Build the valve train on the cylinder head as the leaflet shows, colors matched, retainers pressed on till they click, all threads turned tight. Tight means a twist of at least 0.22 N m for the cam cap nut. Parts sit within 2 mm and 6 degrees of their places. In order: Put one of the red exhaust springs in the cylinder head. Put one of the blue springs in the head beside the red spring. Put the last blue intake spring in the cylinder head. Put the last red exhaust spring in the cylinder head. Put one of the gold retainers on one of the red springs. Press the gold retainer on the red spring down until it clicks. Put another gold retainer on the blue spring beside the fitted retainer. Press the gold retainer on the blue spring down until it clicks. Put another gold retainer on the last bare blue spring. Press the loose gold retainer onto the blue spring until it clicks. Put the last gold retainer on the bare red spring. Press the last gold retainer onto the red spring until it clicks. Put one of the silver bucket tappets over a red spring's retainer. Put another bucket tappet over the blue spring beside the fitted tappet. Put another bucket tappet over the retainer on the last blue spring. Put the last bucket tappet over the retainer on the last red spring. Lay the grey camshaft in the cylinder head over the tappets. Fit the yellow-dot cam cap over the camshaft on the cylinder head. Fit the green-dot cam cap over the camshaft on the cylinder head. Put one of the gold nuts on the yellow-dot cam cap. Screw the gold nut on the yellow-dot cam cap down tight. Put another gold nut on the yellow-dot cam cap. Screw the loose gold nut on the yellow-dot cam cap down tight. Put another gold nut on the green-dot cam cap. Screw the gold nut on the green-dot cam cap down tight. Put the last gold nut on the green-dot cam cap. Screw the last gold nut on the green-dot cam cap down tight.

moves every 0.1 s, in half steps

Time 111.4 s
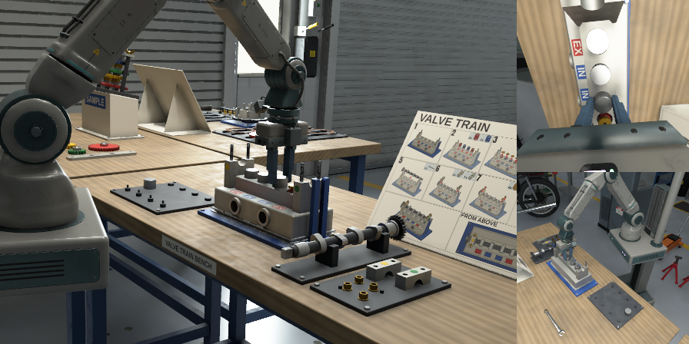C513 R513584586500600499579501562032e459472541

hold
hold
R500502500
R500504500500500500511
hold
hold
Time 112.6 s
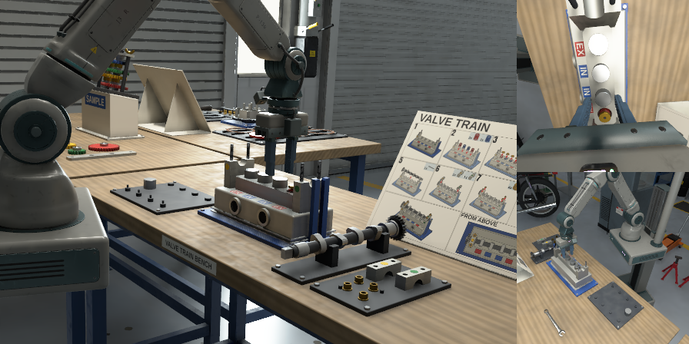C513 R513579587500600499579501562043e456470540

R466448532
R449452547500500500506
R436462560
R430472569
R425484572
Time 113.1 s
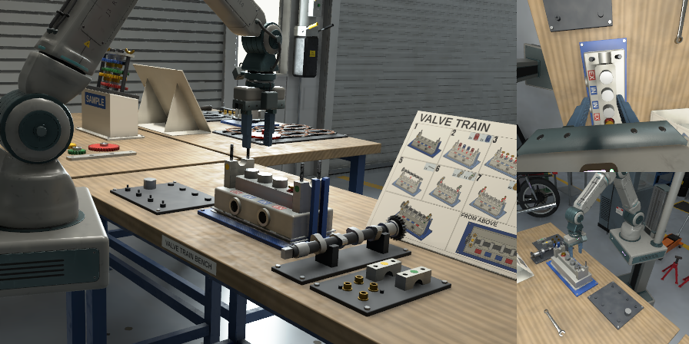C513 R501566599500600499579500562049e446465543

R423492573
R425498572
R425504572
R425508572
R425512572
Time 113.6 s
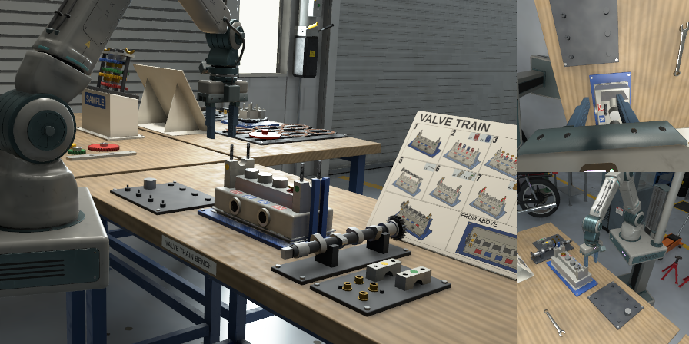C513 R478566621500600499579500562049e441466552

R425516572
R425520572
R427524571
R427528571
R426532569
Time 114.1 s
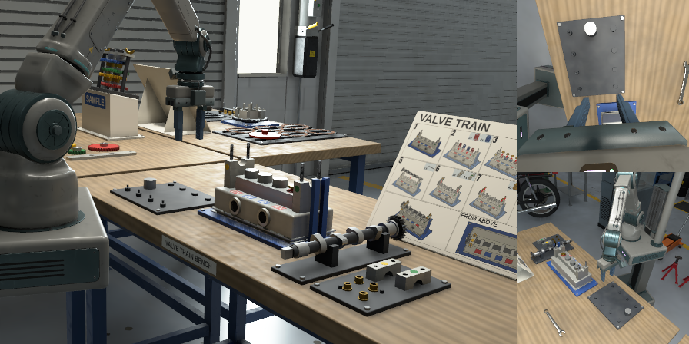C513 R458572641500600499579500562049e437472566

R427534568
R429538567
R432544565
R437552562
R443556556
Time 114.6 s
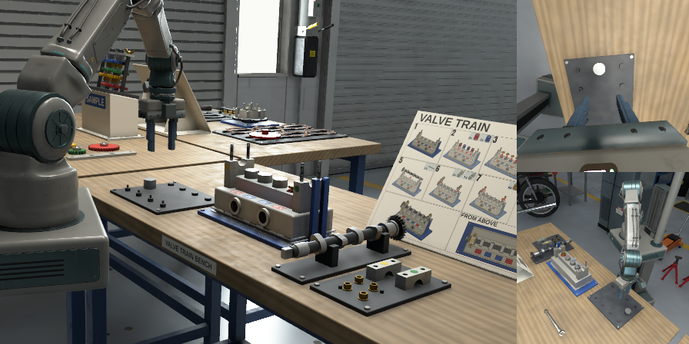C513 R439583659500600499579500562049e431483582

R456556543
R472552527
R487542513
R494528506
R498514501
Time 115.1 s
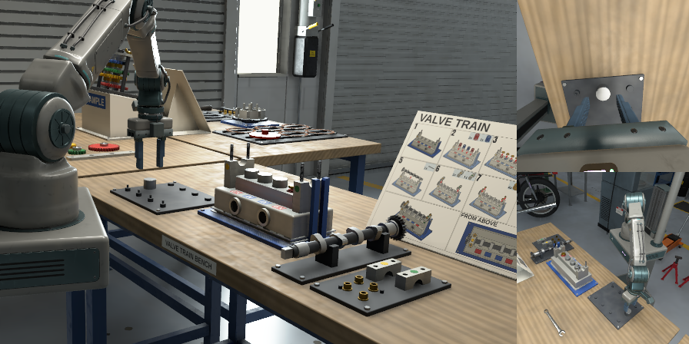C513 R432595666500600499579500562049e429492590

hold
hold
hold
R502516499
R500532500
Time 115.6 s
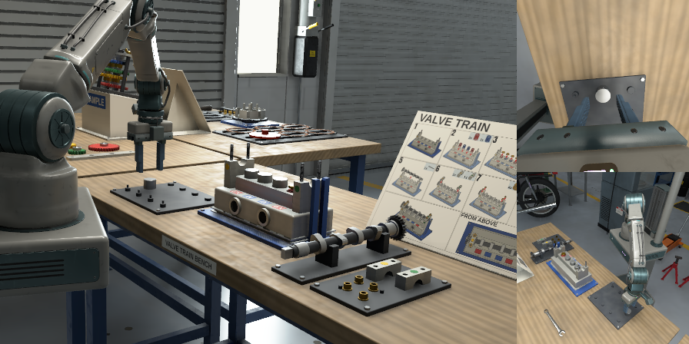C513 R432599666500600500579500562049e429493591

R500538500
R500534500
R500526500
R500518500
R500510500
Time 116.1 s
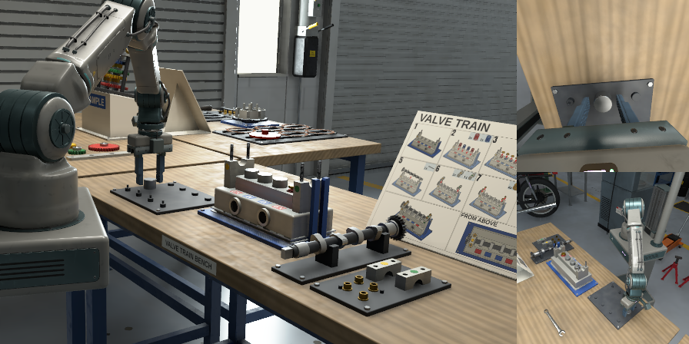C513 R432606666500600500579500562049e429497593

hold
hold
R500498500500500500460
R500498500500500500460
R500500500500500500466
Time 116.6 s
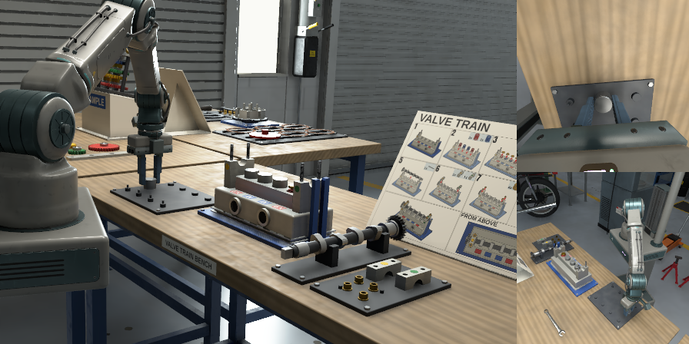C513 R432607666500600500579500562032e429497594

hold
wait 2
R501480497
R504460495
R516442485e500462474
R529436472501500502500e507452462
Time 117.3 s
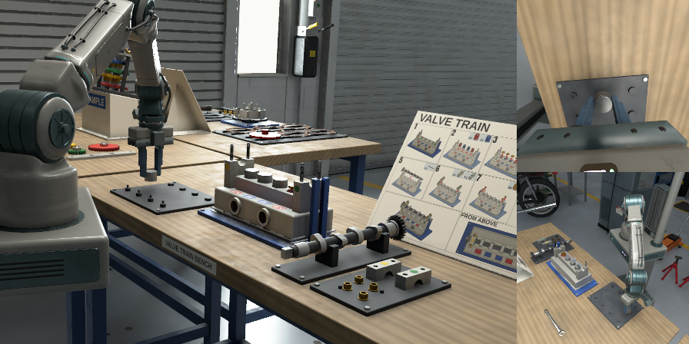C513 R433599665500600500579500562032e429493590

R542430458
R550430449
R557434442
R560440438501500502500
R563444436
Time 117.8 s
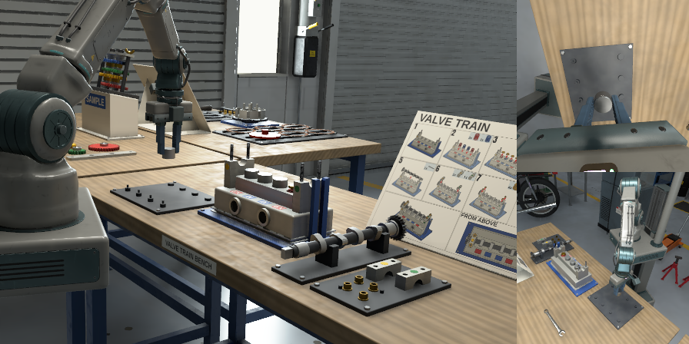C513 R447581651499600501579500562032e435478575

R565448434
R565452434
R566456433501500502500
R570462431
R572466430501500502500
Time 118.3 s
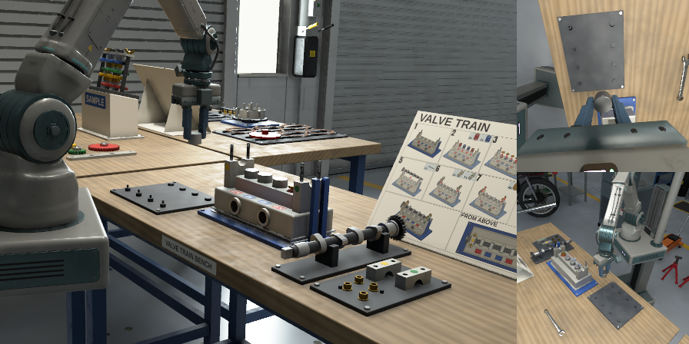C513 R466568632498600502579500562032e439468558

R570470428
R572472427
R572478427501500502500
R575482428
R577488427
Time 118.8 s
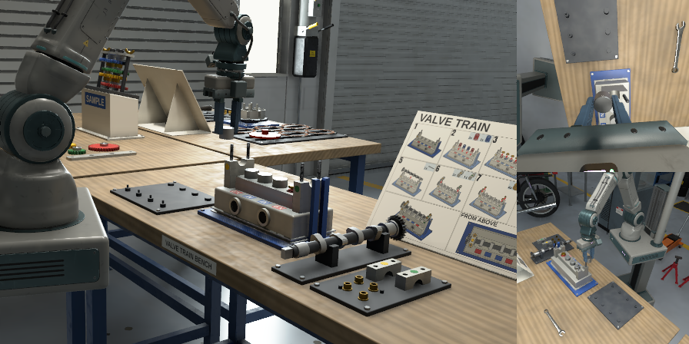C513 R485562612496600503579501562032e442464545

R575492425501500502500
R574500426
R574506426
R575514428502500499500
R573522429503500501500
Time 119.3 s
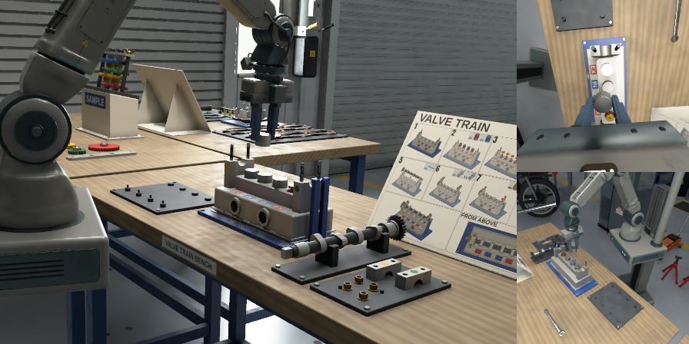C513 R506562592496600504578501562032e449464537

R568534432
R561544439
R546548454
R532548468
R516540485
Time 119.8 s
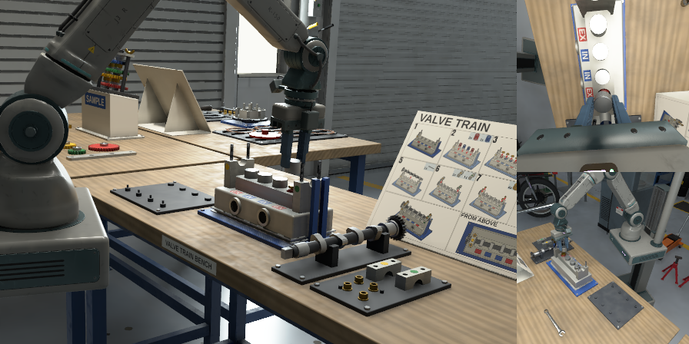C513 R519573578495600505578501562032e459470533

R507530496
R500516500
hold
hold
R500498500501500502500
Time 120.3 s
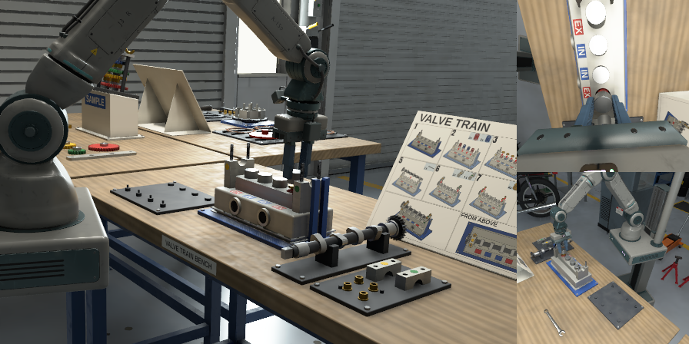C513 R521578577495600505578501562032e461471533

hold
R501500497
R499502498
R500510500
R500518500
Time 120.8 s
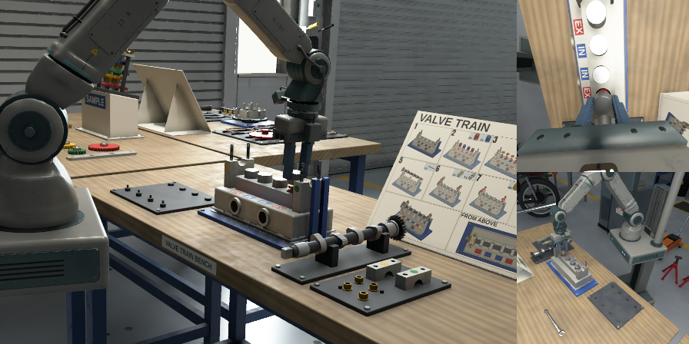C513 R521579577494600505578501562032e462472533

R500520500
R500516500
R500510500
R500506500
R501502497499500498500
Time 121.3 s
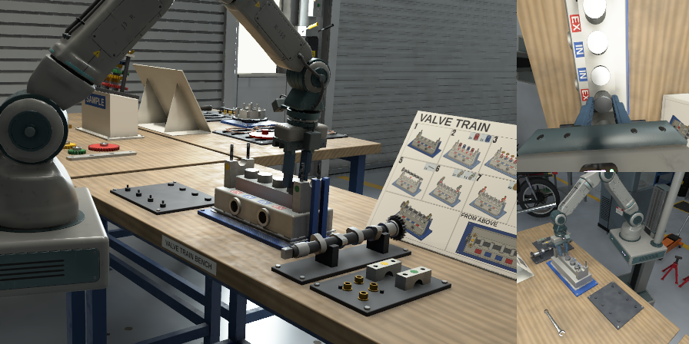C513 R521583577494600505578501562032e464473534

R501502497
R501502497495502496500
R502502499493502493500
R500502500493500493500
R500502500494500494500
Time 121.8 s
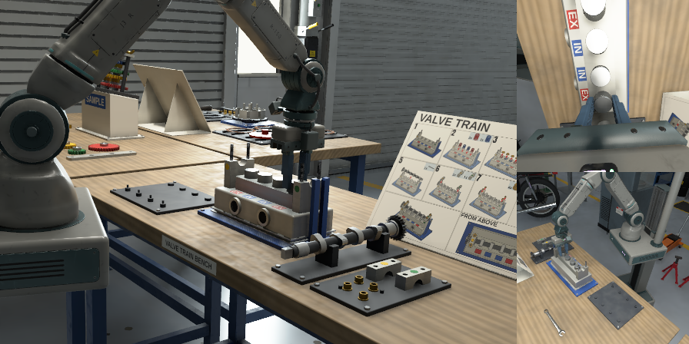C513 R521584577499600501579500562032e462473536

hold
R500500500
hold
hold
R500502500
R500504500498500501511
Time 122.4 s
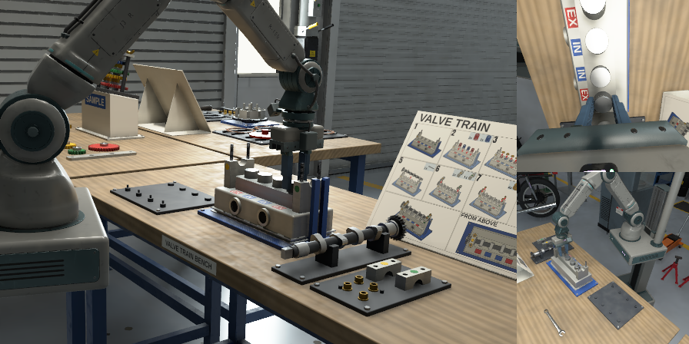C513 R521584577500600500579500561032e462473537

hold
hold
hold
R500498500
R500484500
R500464500
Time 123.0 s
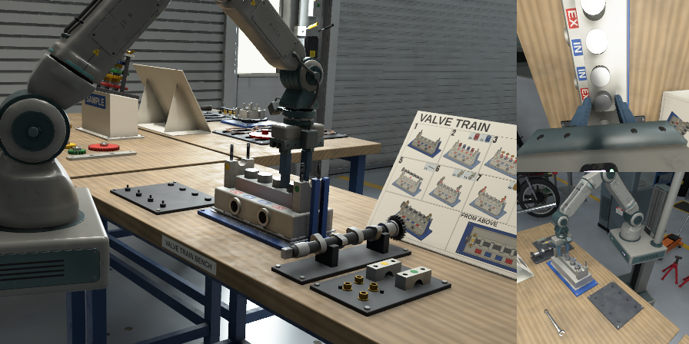C513 R521582577499600499579501561043e461472537

R500444500
R501432497500502500500
R505432490500512500500
R511438481500524500500
R520452468500538500500
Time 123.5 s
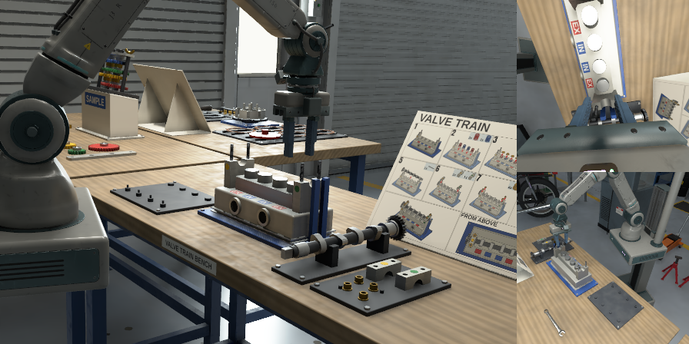C513 R522565574500600499586501551043e455467534

R528468458500554500495
R536486446500568500500
R543502437500578500500e510506501
R545516433500582500500
R543528434500582500500
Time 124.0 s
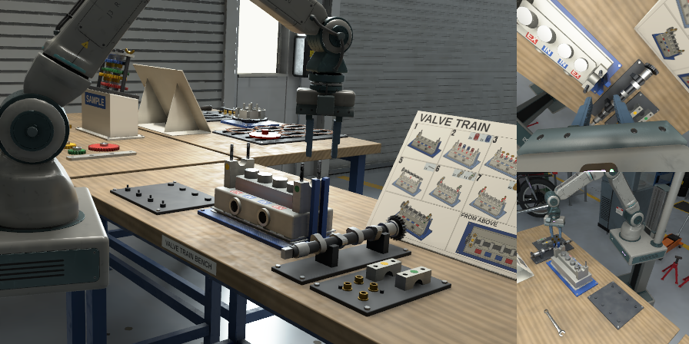C513 R533564558500600499599500484038e456468533

R543542434500582500500
R543554437500580500500
R538562445499570498500
R530566454499558498500
R521562470500542500500
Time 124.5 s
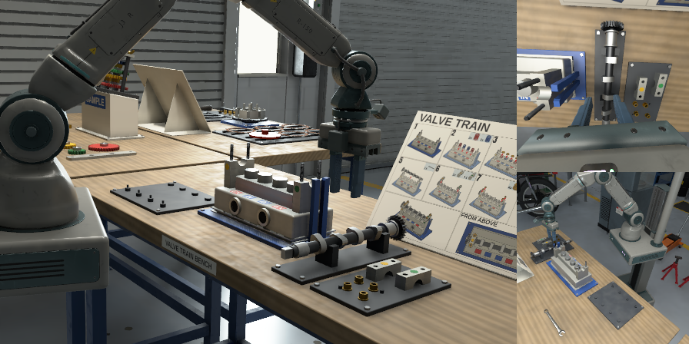C513 R543580543500600499568500427038e466475533

R513554480500526500500
R507542488500512500500
R502530496500504500500
hold
R500504500
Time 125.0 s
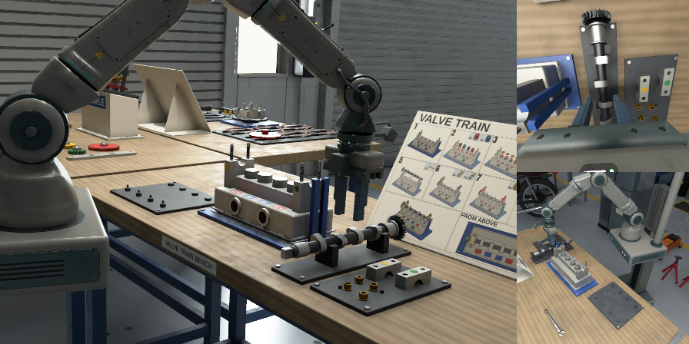C513 R544589541499600499562500421038e471480534

hold
hold
R500514500
R499526498
R500534496
R501532497
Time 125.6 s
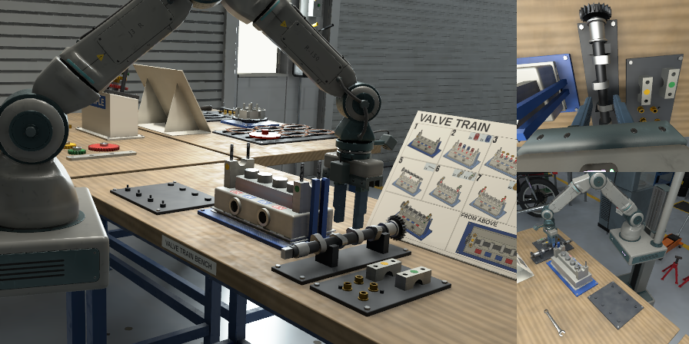C513 R544593540499600499562500421038e473482534

R499530498
R500528500
R500524500
R500520500
R500514500
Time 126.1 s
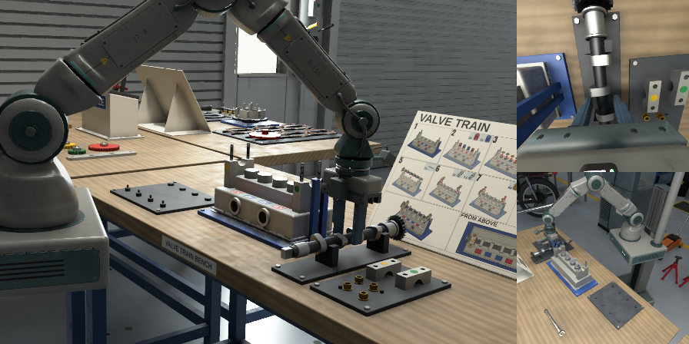C513 R544601540499600499562500421038e476486534

R500508500
R500504500
hold
R498500501500500500462
hold
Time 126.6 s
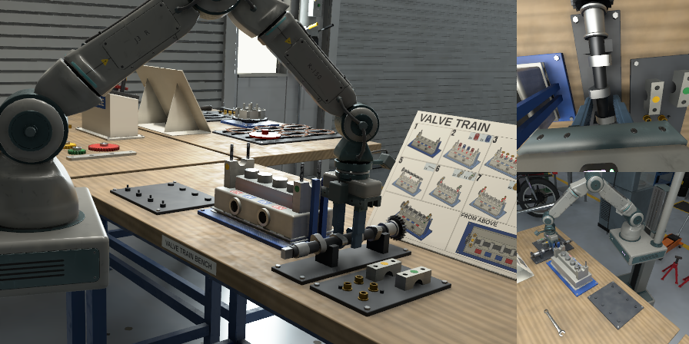C513 R544602540499600499562500421037e477486534

R500500500
hold
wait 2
R500482500
R500462500
R503432501
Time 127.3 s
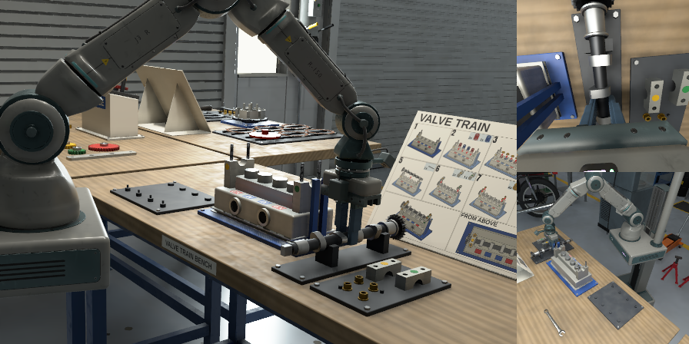C513 R544600540498600499562500421021e476485534

R501414502502498496500
R494402506502494496500
R490404514502488499500
R481404526502478499500
R474406538502468499500
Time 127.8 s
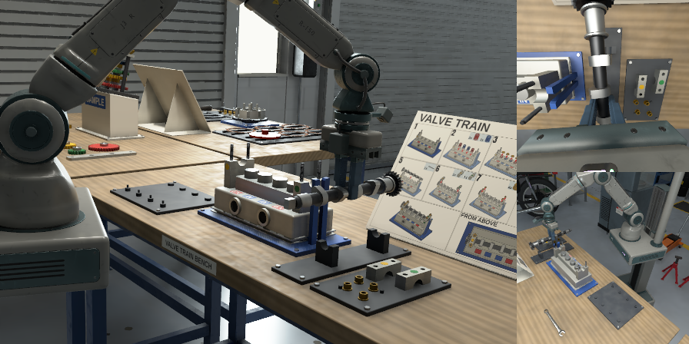C513 R542577543499600499569500428021e466475532

R466408551501458497500
R460416559501450497500
R454426565502444499500
R452436569502440499500
R448446574502436499500
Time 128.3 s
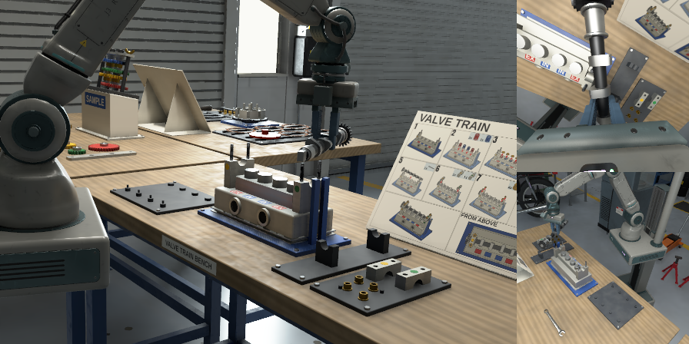C513 R532559557499600499593500464021e453466533

R446454578500434500500
R444464579500432500500
R443472582502430499500
R446486578503432501500
R450498573501438502500
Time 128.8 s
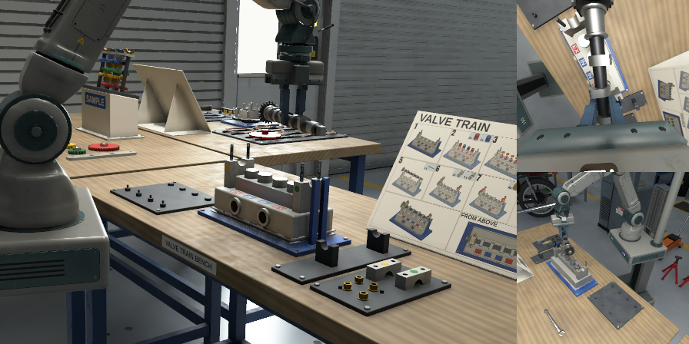C513 R516551582500600499593500536021e447463535

R459514558500452500500e495504522
R469526541502466499500e500506519
R482534521503480501500e509508513
R494536506
R497542499
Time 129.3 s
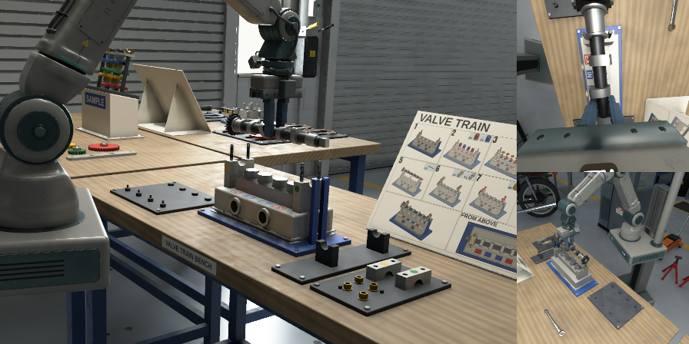C513 R510559592500600499578501562021e448465540

R497546499
R499538498
R499522498
R497504499
hold
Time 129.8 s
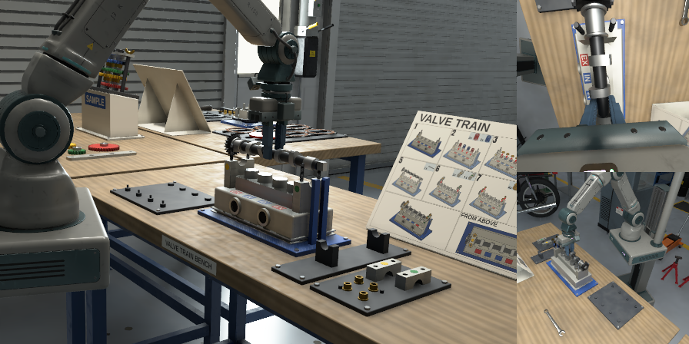C513 R509571591500600499579501561021e451467542

hold
hold
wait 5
R499492498501500502500
R499496498502500503500
R499506498
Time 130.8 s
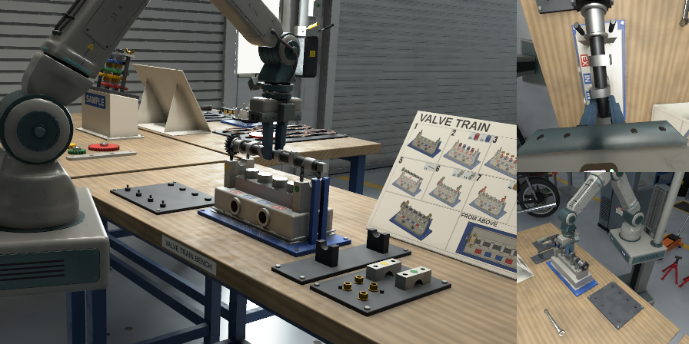C513 R510572592499600499579501561021e452468542

R499514498
R497516499
R497514499
R499510498
R501506497
